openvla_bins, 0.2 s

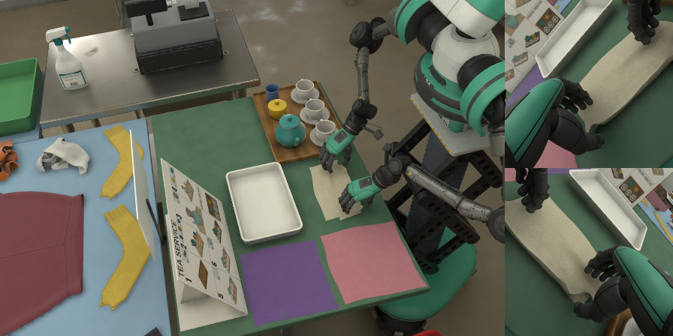R 296 -9 1695, 8 68 73, -88 39 -27, 50, tips 15 14 124, 21 79 125, 4 79 125, -13 80 122, -28 82 109. L 337 116 1574, 6 68 73, 100 -2 -7, 51, tips 15 -14 125, 21 -79 125, 4 -79 126, -13 -80 121, -27 -82 110. Base. Camera 1282, -7 -68 -73

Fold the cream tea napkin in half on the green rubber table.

128 127 127 128 128 128 133 128 128 128 128 128 128 128 128 128 128 128 128 128 128 128 128 127 128 128 128 128 133 128 128 128 128 128 128 128 128 128 128 128 128 128 128 128 128 128 128
